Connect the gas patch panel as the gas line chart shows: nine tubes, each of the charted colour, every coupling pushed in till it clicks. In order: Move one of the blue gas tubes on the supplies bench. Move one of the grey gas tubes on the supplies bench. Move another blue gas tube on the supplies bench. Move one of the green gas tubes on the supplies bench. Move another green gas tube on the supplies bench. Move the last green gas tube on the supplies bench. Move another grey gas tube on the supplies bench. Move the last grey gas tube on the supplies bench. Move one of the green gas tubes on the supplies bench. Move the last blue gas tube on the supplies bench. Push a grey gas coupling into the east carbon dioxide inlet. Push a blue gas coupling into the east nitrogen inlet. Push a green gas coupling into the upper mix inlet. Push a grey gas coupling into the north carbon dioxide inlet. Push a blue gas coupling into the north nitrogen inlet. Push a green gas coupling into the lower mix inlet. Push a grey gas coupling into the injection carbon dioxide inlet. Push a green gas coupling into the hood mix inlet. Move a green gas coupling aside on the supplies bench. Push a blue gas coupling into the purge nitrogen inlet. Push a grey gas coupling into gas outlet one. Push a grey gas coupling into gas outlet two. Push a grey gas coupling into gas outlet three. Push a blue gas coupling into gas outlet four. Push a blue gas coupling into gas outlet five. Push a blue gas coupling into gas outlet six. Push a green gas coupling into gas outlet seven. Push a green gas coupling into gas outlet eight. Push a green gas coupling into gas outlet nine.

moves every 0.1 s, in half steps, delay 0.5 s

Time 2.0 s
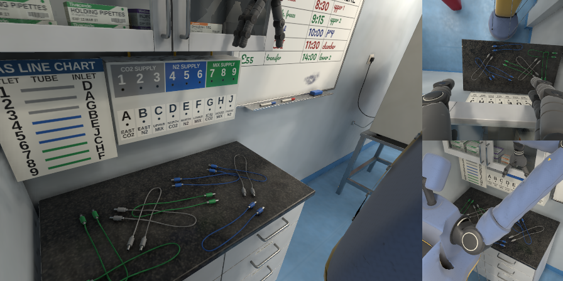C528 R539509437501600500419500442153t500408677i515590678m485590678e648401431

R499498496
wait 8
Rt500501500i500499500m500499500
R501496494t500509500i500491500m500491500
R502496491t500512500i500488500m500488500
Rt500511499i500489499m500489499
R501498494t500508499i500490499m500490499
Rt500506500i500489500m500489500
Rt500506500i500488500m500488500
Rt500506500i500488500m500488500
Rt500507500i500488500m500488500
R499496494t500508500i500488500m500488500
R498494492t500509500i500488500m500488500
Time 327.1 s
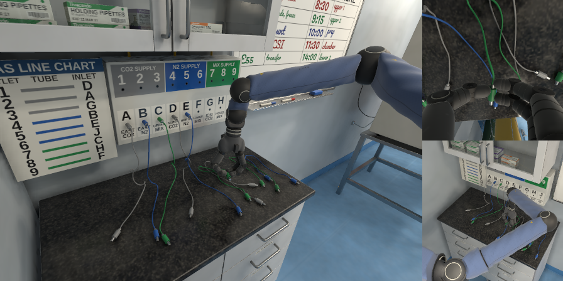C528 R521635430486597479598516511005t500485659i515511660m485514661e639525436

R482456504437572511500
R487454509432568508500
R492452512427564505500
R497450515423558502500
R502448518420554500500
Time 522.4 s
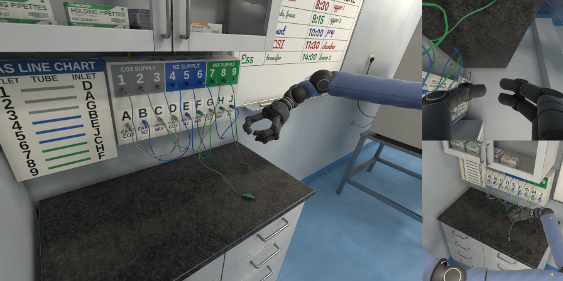C528 R542593428433556451563508422023t500477659i515522660m485522660e705540423

R513546473560426492500
R514542479555424491500e421444512
R515540485551422488500e414440509
R514536491546420484500e406438507
R510536498541418481500e395440505
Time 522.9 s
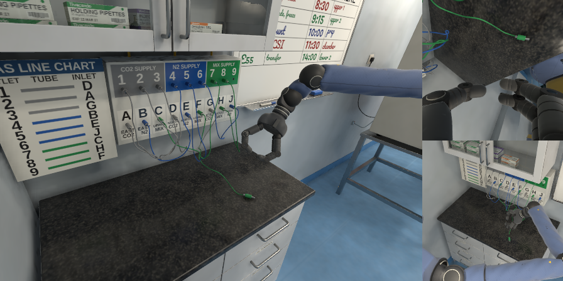C528 R545608418456582462590541485023t500477659i515522660m485522660e691528426

R506538507536416478500e384442501
R498542519532422477500
R488550531524432479500
R481552537515452485500
R480544533508474490500
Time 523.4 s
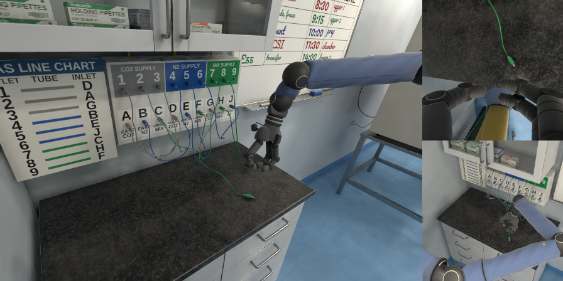C528 R550619416486597481574524563023t500477659i515522660m485522660e669513428

R486528521
R493510507504498499500
hold
hold
hold
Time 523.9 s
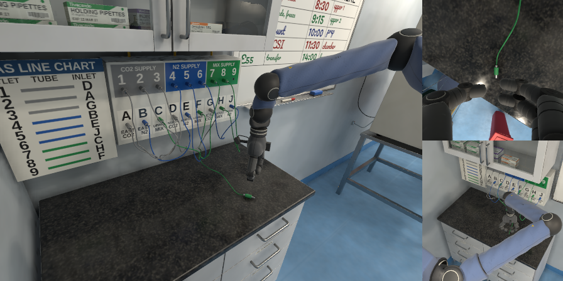C528 R548632425506600496534501594023t500477659i515522660m485522660e645507428

R497516496
R498538498
R500562498500498500500e484534510
R502574500e486540511
R502578498500498502500e486544511
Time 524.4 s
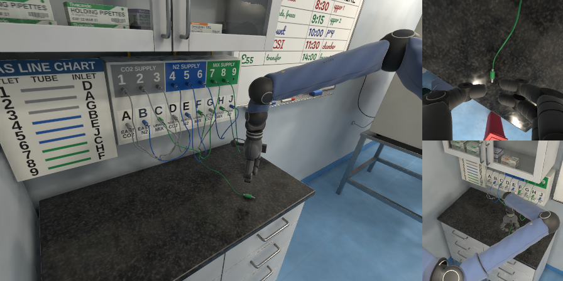C528 R547634426507600498533500594023t500477659i515522660m485522660e643507428

R500572498
R500556498
R499542496
R501524496
R501514496
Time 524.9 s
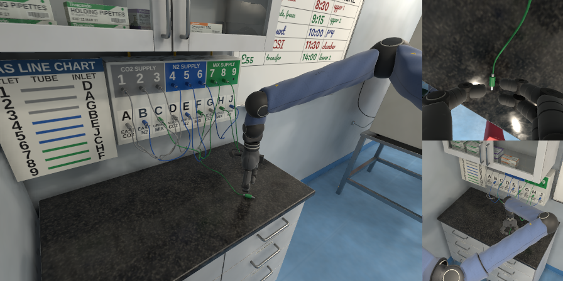C528 R547650426507600498532500595023t500477659i515522660m485522660e639515430

R500504498
hold
hold
hold
R498498498500502500500t500503500i500496501m500496500
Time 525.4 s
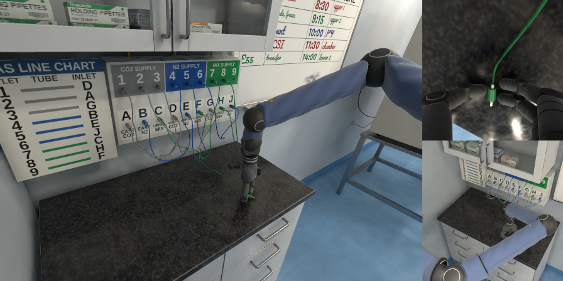C528 R547661426507600498532500595023t500477659i515522660m485522660e637521431

Rt500504500m500495500
Rt500504500i500496500m500495500
Rt500504500i500495500m500495500
Rt500503500i500495500m500495500
Rt500498500m500499500
Ri500496501m500501500
Ri500496501
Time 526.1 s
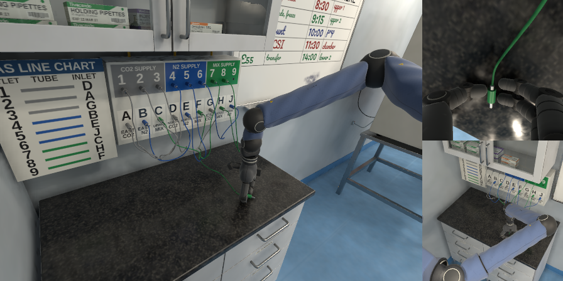C528 R547661426506600498533500595016t500480659i515519660m485518660e637522431

Ri500495500
Ri500495500
Ri500495500
Ri500499500
Rt500509496i500496497m500494497
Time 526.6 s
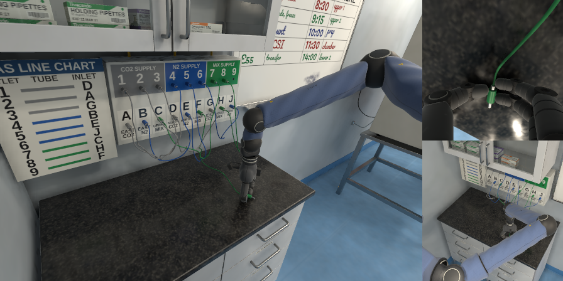C528 R547661426506600498533500595012t500480659i515513660m485516660e637522431

Rt500516492i500491494m500488494
Rt500517491i500488493m500486493
R499494496t500512494i500490495m500490495
R499488496m500490495
R499476496500502500500t500511494i500489494
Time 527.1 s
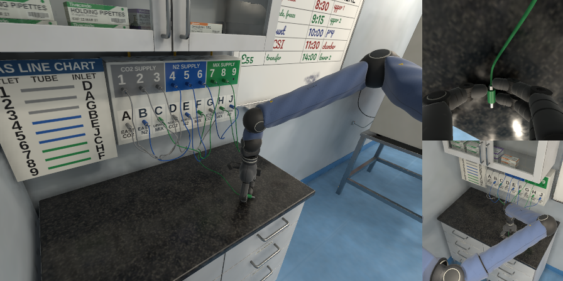C528 R547661426506600498533500595011t500479659i515508660m485517660e637522431

R501462496498508502500t500512494m500489495
R501442496493522507500
R503422493488538511500
R502402491479558517500t500513493i500487493m500488494e598494498
R500388490471576520500t500515492i500486492m500486493e622504495
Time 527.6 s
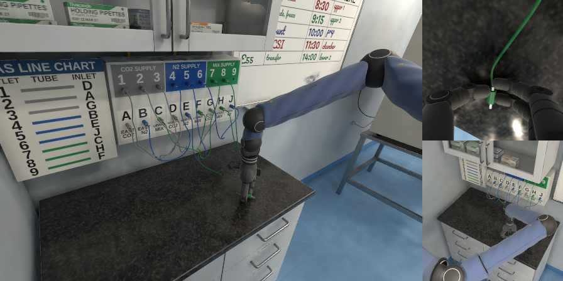C528 R546660426506600498533500595005t500484657i515508660m485514660e637521431

R500384490466584521500t500516491i500484491m500485492e629518492
R498384492459584519500t500517490i500484490m500484491
R499382496452582516500
R500384498448580513500i500484490
R499384504445578509500e594536481
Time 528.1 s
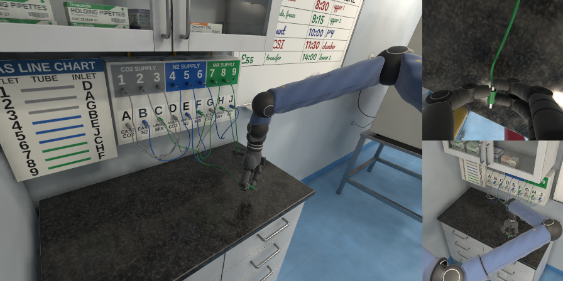C528 R546641425494599487562514577004t500485657i515508660m485514660e658518431

R500386510440574506500e586536480
R501390516435572503500e576538480
R504398522431568502500e574546481
R504402528429564500500e563546481
R507410533424560497500e560544482
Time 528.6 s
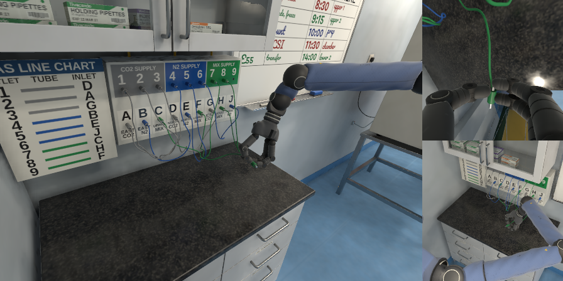C528 R545611423463587466591540505004t500485657i515508660m485514660e687526427

R508418539422554496500
R511426543421550494500
R514436548421544492500
R518444549421540492500
R519452553420534490500
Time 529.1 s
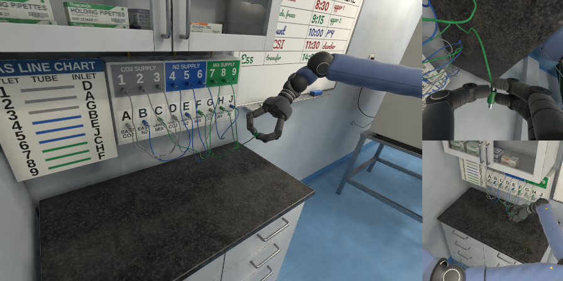C528 R546584429438563453571519432004t500485657i515508660m485514660e704535423

R520458555422530489500
R516462558422524489500
R517464564422520487500
R514466571420516488500
R504468587420512488500e473538516
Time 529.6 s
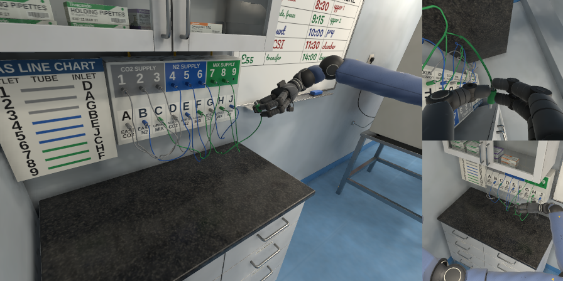C528 R549566441422535448536457417004t500485657i515508660m485514660e714545419

R487474605424508487500e441544531
R454486612447504492500e405534544
R428502607475502497500e378522554
R424504587e380506543
R438502566
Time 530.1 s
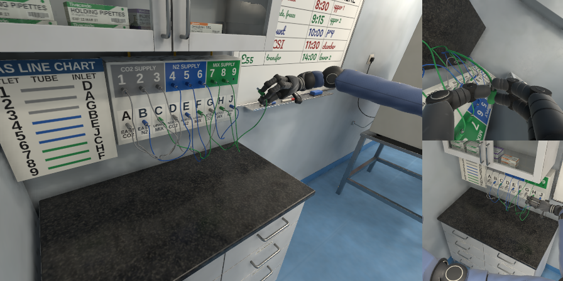C528 R552556459416510447513409461003t500485657i515507660m485514660e713554420

R458500545
R473498530
R487498515t500516491i500485491m500485492
Rt500513493i500488493m500488494
R497498496500502500500
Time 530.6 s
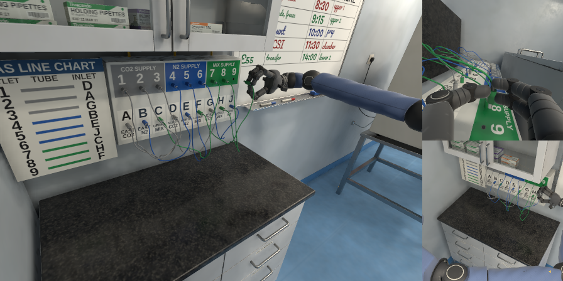C528 R539554485415499447506401491003t500485657i515507660m485514660e687556430

hold
hold
hold
hold
hold
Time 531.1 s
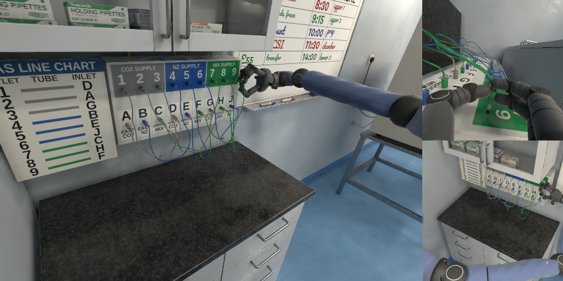C528 R534554491415499448507401491003t500485658i515507660m485513660e681555431

hold
hold
hold
hold
hold
